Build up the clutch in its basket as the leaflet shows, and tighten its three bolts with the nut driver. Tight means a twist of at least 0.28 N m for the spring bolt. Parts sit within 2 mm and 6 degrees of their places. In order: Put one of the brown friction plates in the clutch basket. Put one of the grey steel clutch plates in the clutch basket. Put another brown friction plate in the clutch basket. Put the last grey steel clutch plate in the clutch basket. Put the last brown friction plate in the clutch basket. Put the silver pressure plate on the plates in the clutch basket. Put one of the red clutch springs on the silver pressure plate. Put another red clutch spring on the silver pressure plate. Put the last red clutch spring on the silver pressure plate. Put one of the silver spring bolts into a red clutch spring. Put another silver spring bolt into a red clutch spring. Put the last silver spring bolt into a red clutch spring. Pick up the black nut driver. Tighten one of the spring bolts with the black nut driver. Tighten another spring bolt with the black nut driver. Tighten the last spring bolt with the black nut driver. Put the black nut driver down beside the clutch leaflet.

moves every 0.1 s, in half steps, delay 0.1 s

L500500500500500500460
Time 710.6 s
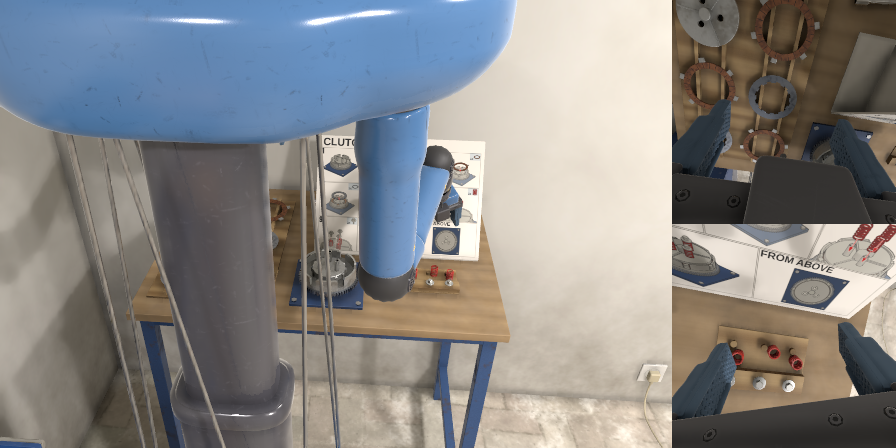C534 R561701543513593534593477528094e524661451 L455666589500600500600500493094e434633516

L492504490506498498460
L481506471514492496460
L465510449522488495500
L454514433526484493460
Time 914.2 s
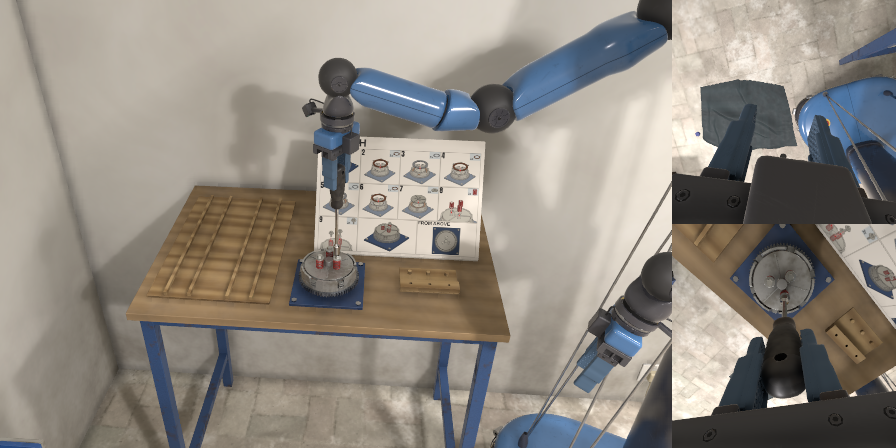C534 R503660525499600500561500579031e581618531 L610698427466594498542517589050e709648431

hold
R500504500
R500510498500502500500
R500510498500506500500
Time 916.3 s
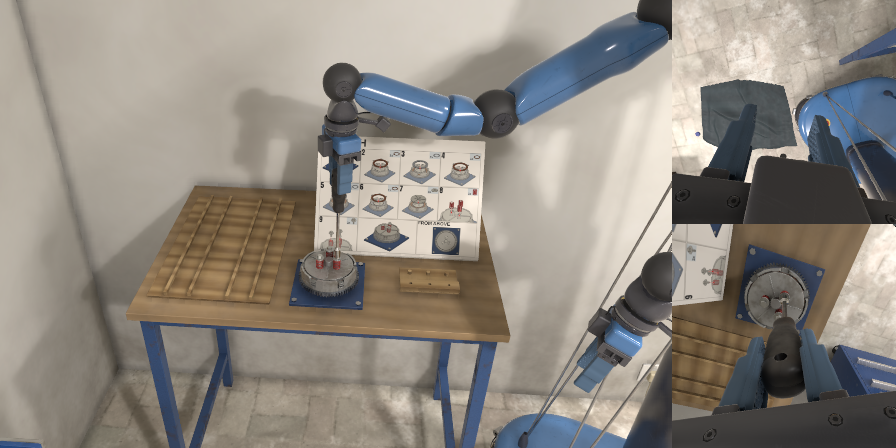C534 R505662524499600500530501405031e583621531 L610698427466594498542517589050e709648431

R500498496498616500500
R498498496498616500500
R498498494500616500500
R498500496500616500500
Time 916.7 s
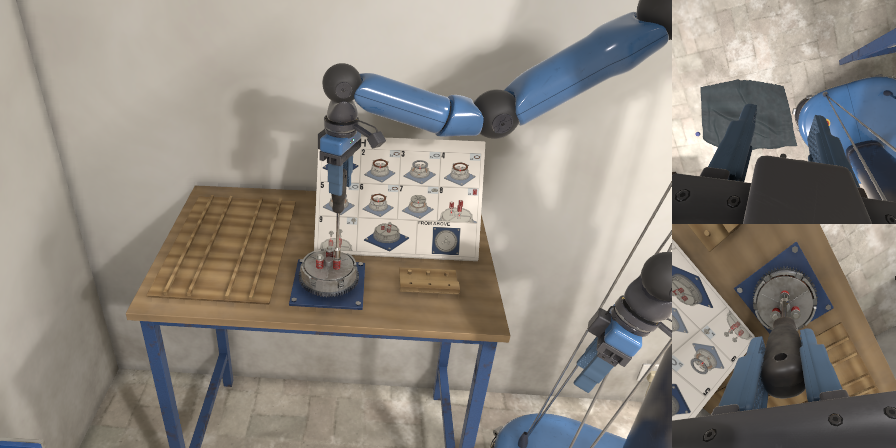C534 R504662524500600500445500416031e582621530 L610698427466594498542517589050e709648431

R496498498498614500500
R496498498498614500500
R496498498498616500500
R496498500498616500500
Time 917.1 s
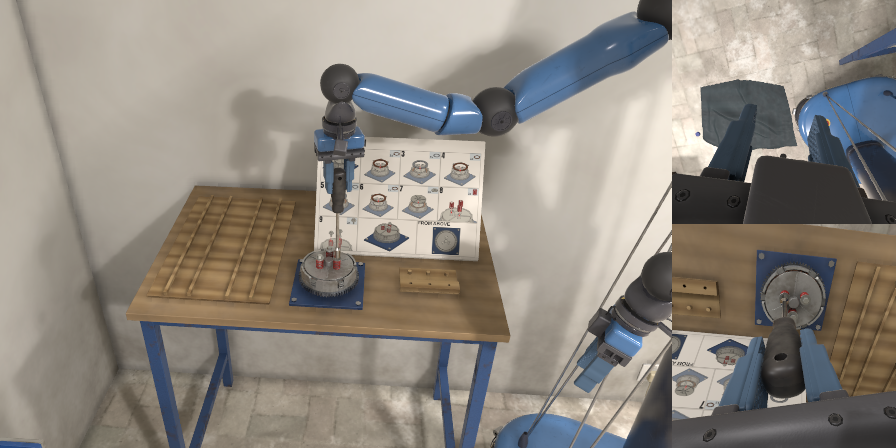C534 R504662523500600500401500489031e582619530 L610698427466594498542517589050e709648431

R496498502498616500500
R496498502500616500500
R498500502500616500500
R498498502500608500500
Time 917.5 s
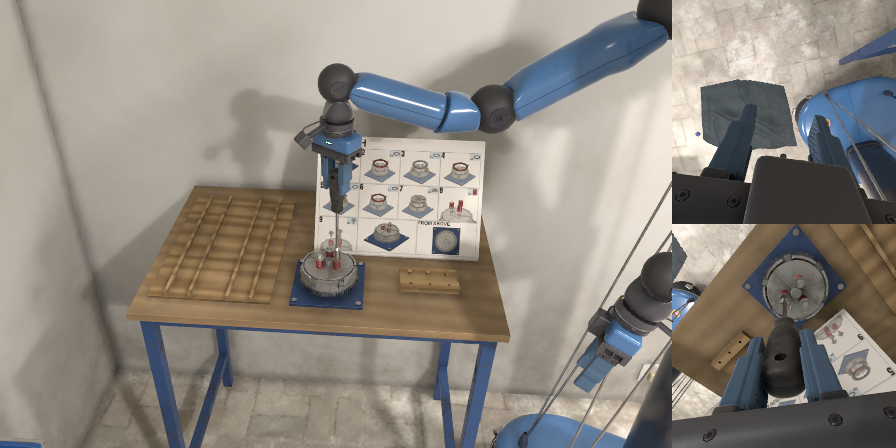C534 R503662523500600500428500570031e581618530 L610698427466594498542517589050e709648431

R500496502500560500500
R500492500500508500500
R502488500498484500500
R502488498500472500500
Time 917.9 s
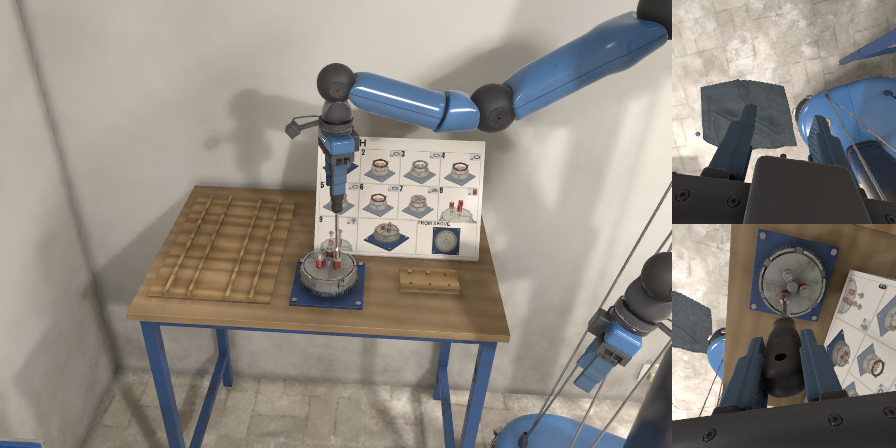C534 R502662524500600500467500595031e580618530 L610698427466594498542517589050e709648431

R502492498500438502500
R502496496500404500500
R504500496500390500500
R504498496500388500500
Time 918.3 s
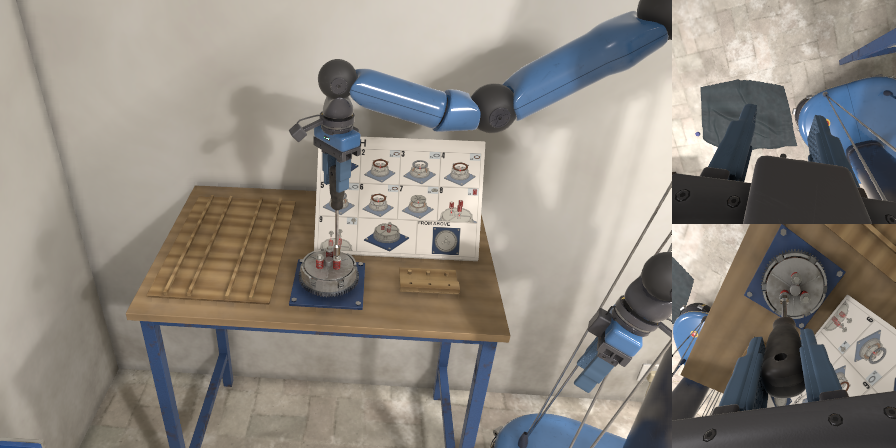C534 R503660523500600500429500570031e580618530 L610698427466594498542517589050e709648431

R506498498500388500500
R506500500500386500500
R506500500500386500500
R506498502500388500500
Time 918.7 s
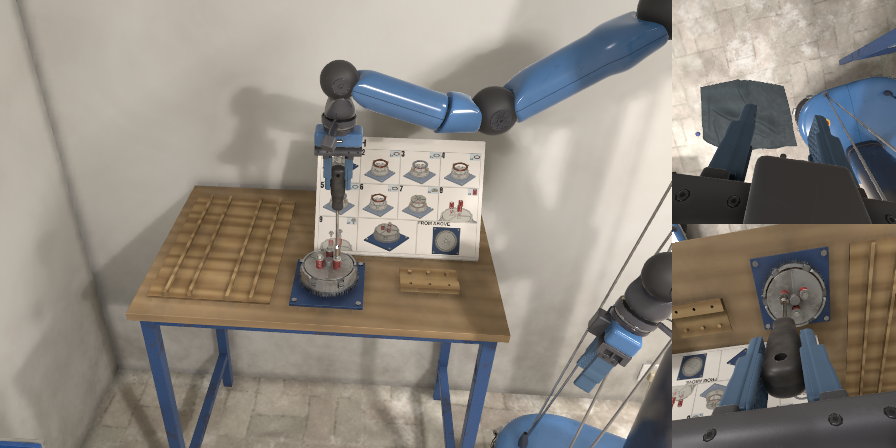C534 R504660523500600500400500492031e581619530 L610698427466594498542517589050e709648431

R504498502500388498500
R504498504500386498500
R504498504500386500500
R502500504500386500500
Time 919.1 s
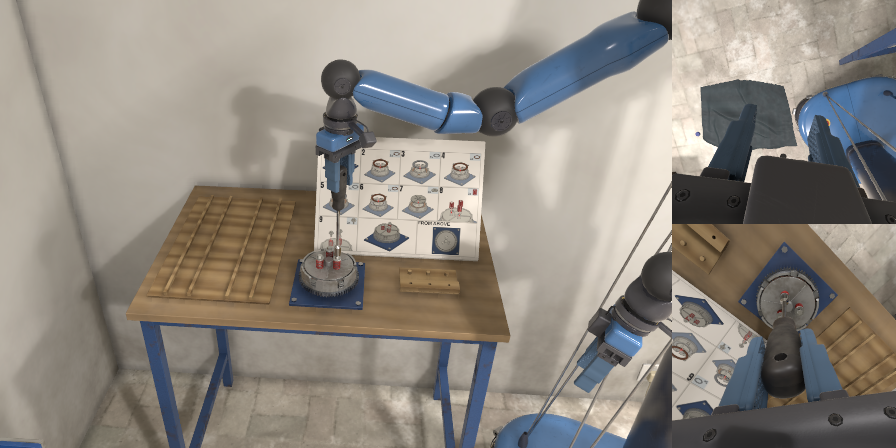C534 R505660523500600500442500419031e582620530 L610698427466594498542517589050e709648431

R502498504500386500500
R500498506500388500500
R500498506500388500500
R498498504500386500500
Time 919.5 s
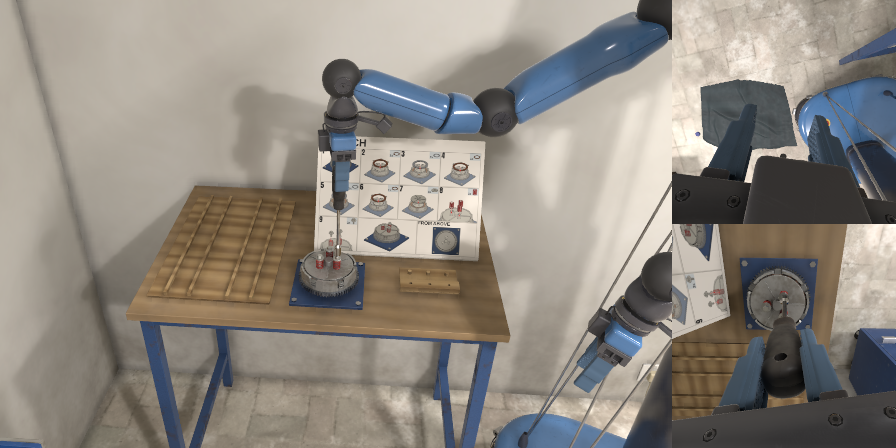C534 R505660524500600500524500403031e582620531 L610698427466594498542517589050e709648431

R498498504500386500500
R498498502500386500500
R496498502500386500500
R496498500500386500500
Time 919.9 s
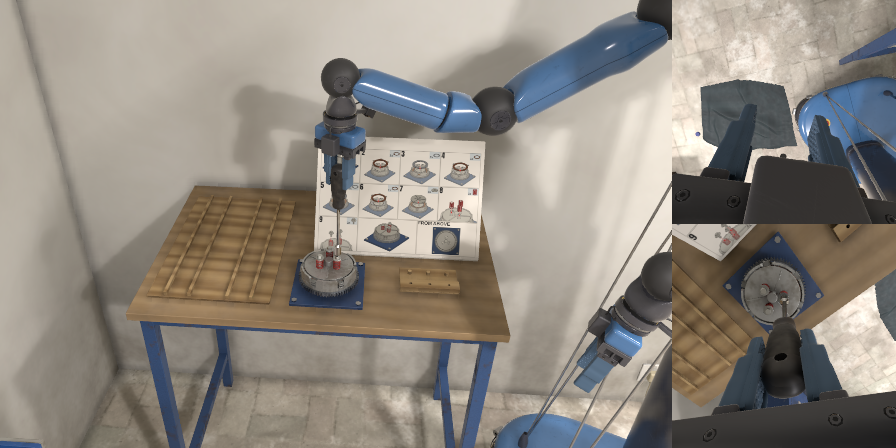C534 R504660525500600500590500456031e582620531 L610698427466594498542517589050e709648431

R496498500500388502500
R496500500500388502500
R496500498500386500500
R496498498500394498500
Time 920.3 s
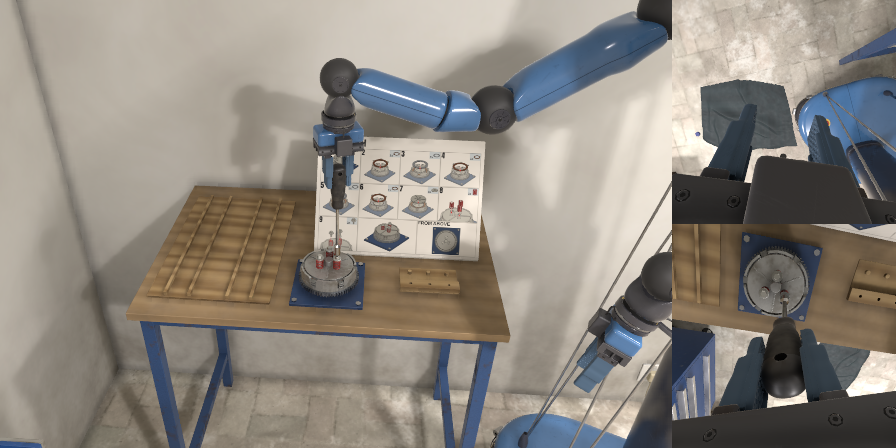C534 R503660525500600500592500539031e581619531 L610698427466594498542517589050e709648431

R498498498500434500500
hold
hold
R502498500500500500500
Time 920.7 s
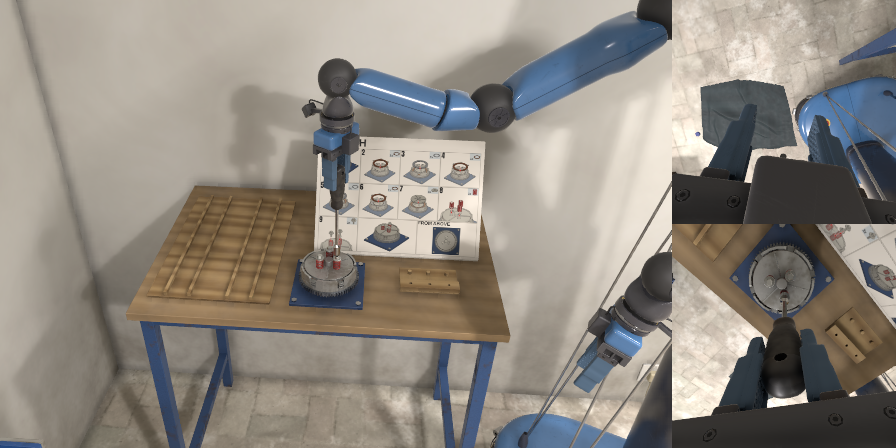C534 R502660525500600500561500579031e581618531 L610698427466594498542517589050e709648431

hold
R500500500
R500504500
R502508500
R502508500500506500500
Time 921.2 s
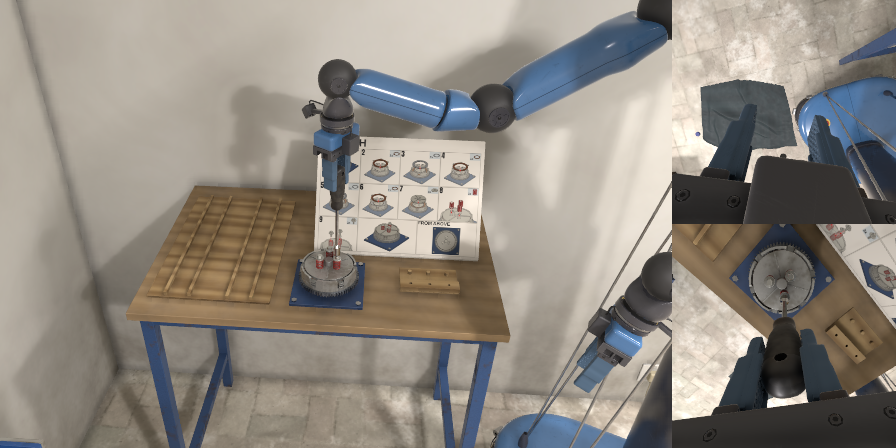C534 R503661525500600500561500579031e581618531 L610698427466594498542517589050e709648431

R502506500500510500500
hold
hold
hold
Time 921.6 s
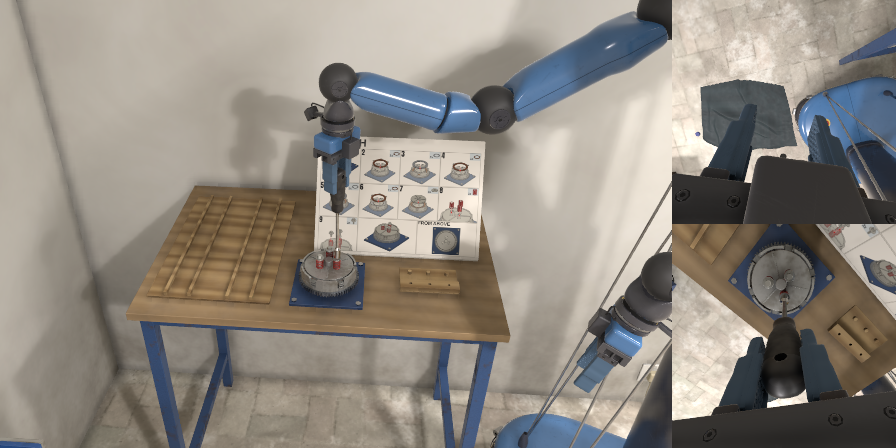C534 R503662525500600500564500577031e581619531 L610698427466594498542517589050e709648431

R502498502500548498500
R504498502500596498500
R506498502500612500500
R506498500500614500500
